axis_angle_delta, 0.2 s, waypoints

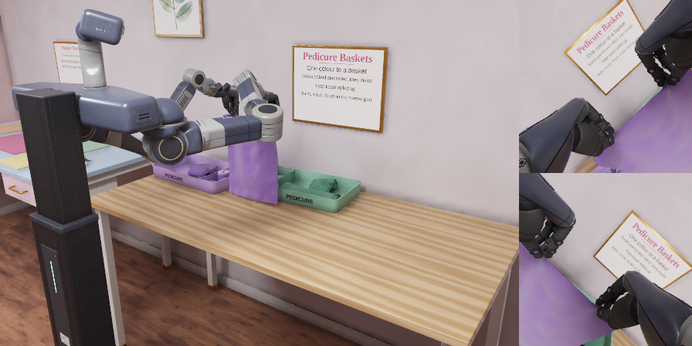R 699 -89 370, 33 3 -94, 93 17 33, 0, tips 15 37 125, 25 50 126, 5 52 126, -13 47 122, -28 49 109. L 699 71 370, 34 -4 -94, -92 18 -34, 0, tips 15 -36 125, 22 -50 125, 3 -49 126, -13 -47 122, -27 -49 109. Base. Camera -721 -1155 751, 75 58 -32, 61 -79 -2

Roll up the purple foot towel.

right position: 0.0 0.0 -0.1; thumb: 0.3 2.5 -1.0; index: -0.5 -1.4 -0.6; middle: 0.0 -0.8 -0.4; ring: 0.0 0.0 0.0; little: 0.0 0.0 0.0
left position: 0.0 0.0 0.0; rotation: 0.45 0.89 -0.01 0.4; gripper: 0.0; thumb: 0.2 -2.5 -1.0; index: -0.2 1.4 -0.6; middle: 0.1 0.7 -0.4; ring: 0.0 -0.1 0.0; little: 0.0 0.0 0.0
base: 0.0 0.1 0.0
